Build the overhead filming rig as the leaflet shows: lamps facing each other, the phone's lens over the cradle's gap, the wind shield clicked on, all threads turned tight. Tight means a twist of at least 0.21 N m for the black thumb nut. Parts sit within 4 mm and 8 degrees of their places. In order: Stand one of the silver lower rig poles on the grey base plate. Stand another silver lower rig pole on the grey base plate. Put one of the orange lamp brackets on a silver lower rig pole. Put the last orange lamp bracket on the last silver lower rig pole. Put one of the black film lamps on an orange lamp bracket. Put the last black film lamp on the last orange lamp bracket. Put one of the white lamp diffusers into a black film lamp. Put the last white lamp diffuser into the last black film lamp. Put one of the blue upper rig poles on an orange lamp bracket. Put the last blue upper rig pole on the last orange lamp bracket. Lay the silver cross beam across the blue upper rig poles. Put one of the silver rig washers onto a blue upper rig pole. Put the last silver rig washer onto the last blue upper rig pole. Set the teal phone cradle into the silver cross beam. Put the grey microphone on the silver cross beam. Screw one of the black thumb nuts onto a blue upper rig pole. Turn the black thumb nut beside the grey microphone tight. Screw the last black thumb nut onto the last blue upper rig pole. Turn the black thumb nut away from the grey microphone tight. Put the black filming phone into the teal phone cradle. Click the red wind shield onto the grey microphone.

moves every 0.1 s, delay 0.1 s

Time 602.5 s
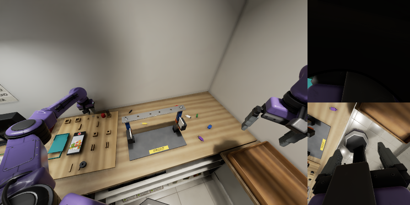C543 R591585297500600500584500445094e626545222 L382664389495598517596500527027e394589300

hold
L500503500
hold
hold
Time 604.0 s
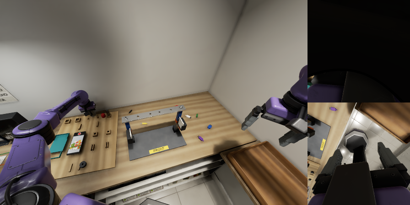C543 R591585297500600500584500445094e626545222 L382665389495598517596500527015e393589299

L526461484
L537463477e476486475
L545464472
L548464470
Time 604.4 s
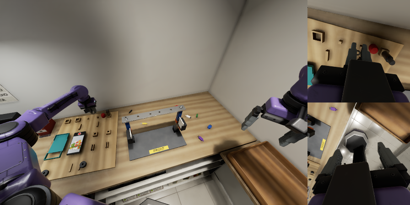C543 R591585297500600500583500445094e626545222 L393652383495598518596500527015e385583291

L550463470
L550463469
L550464469
L550464469
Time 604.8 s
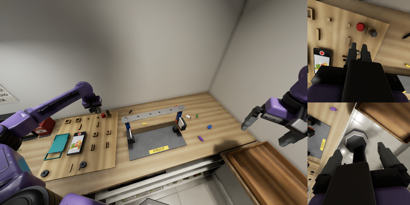C543 R591586297500600500583500445094e626545222 L411639372495598518596500527015e380579285

L550464470
L550464470
L550464470e502495505
L550464469499501500500
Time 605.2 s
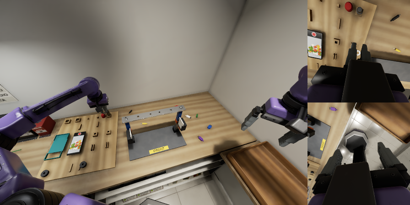C543 R591586297500600500583500445094e627545222 L428626361495598518596500527015e380576285

L550464469
L550463469
L550463470
L551463470
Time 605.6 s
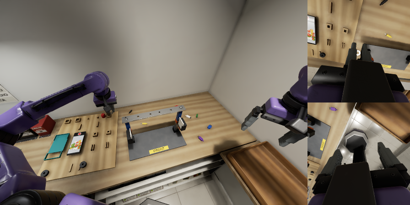C543 R591585297500600500584500445094e627545222 L445614350495598518597500526015e383573289

L550466470e521484523
L547479471
L542493474
L527501483
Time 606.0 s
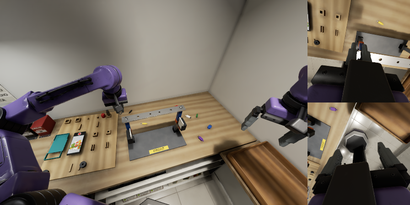C543 R591585297500600500584500445094e626545222 L461605341495598517596501526015e390568296

hold
L503501498
hold
hold
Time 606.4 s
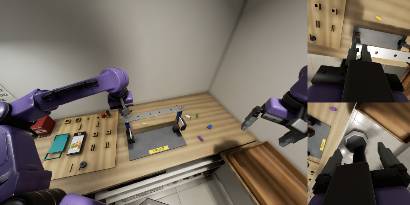C543 R591585297500600500584500445094e627545222 L465606338495598517597500526015e391567298

L500501499
L500503499
L500505499
L500505500
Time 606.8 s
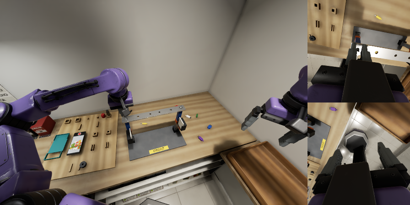C543 R591585297500600500584500445094e626545222 L465607338495598517597500526015e391567297

L500505500
L500505500
L500507500
L500509500
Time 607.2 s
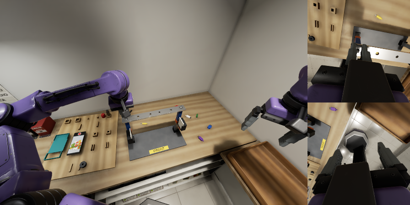C543 R591585297500600500583500445094e626545222 L465609338495598517597500526015e391568297

L500509500
L500507500
hold
hold
